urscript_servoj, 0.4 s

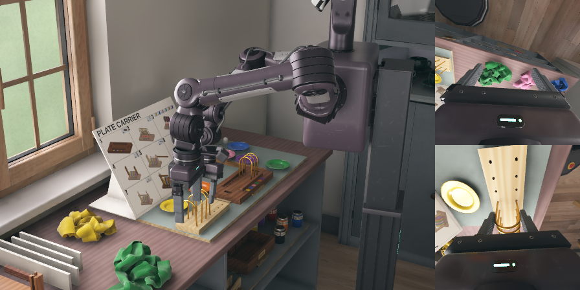R joints 86 7 -110 84 -58 -2 87, 451 75 89, 3 19 -98, -99 16 0, 54. L joints 16 121 -28 112 -70 24 105, 332 507 285, 0 0 -100, 0 100 0, 110. Torso joints 779. Base. Camera -159 1765 973, 29 -88 -36, -95 -32 0
servoj([1.4939, 0.1152, -1.9148, 1.4668, -1.0119, -0.0303, 1.5141]) # right
rq_move(130) # right
servoj([0.2805, 2.1141, -0.4817, 1.9591, -1.2183, 0.4212, 1.8293]) # left
rq_move(0) # left
set_torso([0.779])
set_base([0.000, 0.000, 0.0000])

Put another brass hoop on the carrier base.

servoj([1.5063, 0.1206, -1.9034, 1.4796, -1.0259, -0.0258, 1.5219]) # right
rq_move(153) # right
set_base([0.000, 0.000, 0.0002])
